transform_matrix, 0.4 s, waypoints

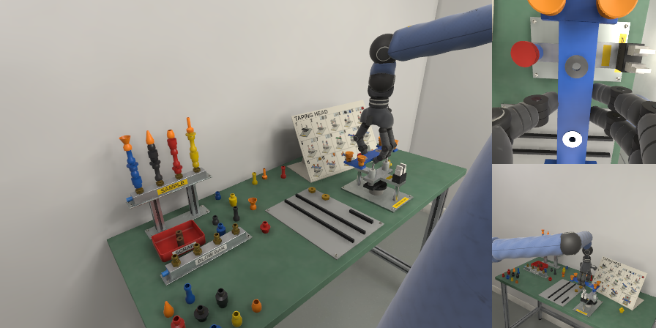R 751 -486 1035, 0 1 -100, -98 -22 0, 32, tips 0 -27 176, 15 27 177, -15 27 178. Base. Camera 40 272 1495, 84 -32 -44, -39 -92 -7
matrix: 0.222 -0.975 -0.002 0.751 -0.975 -0.222 0.006 -0.486 -0.007 0.000 -1.000 1.035; gripper: 0.032; thumb: 0.000 -0.027 0.176; index: 0.015 0.027 0.177; middle: -0.015 0.027 0.178
base: 0.000 0.000 0.000

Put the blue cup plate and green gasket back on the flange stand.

matrix: 0.229 -0.973 0.000 0.755 -0.973 -0.229 0.001 -0.536 -0.001 0.000 -1.000 1.024; gripper: 0.018; thumb: 0.000 -0.008 0.170; index: 0.015 0.013 0.173; middle: -0.015 0.012 0.173
base: 0.000 0.000 0.001
